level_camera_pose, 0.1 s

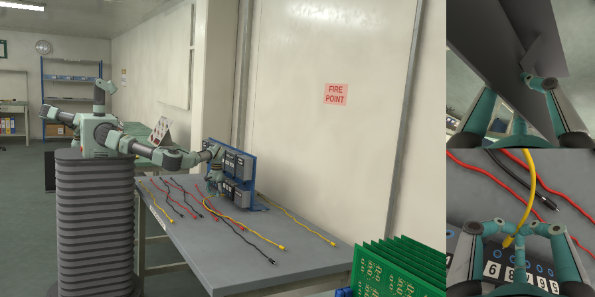R -6 607 1901, 3 100 1, -43 1 90, 3, tips 0 -17 133, 5 2 133, -6 2 133. L -1014 599 2602, -12 97 22, 42 25 -87, 0, tips 0 7 146, 5 -6 146, -4 -6 145. Base. Camera 650, 1 18 98, 100 -6 0
R499652725503600501457501590003t500500500i500500500m500500500 L247650901488597522542525413000t500500500i500500500m500500500 B500500500

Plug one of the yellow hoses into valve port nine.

R500653726504600501457501590000t500505497i492496495m509496495 L247649900488597523542526413057t500463468i460527451m538526454
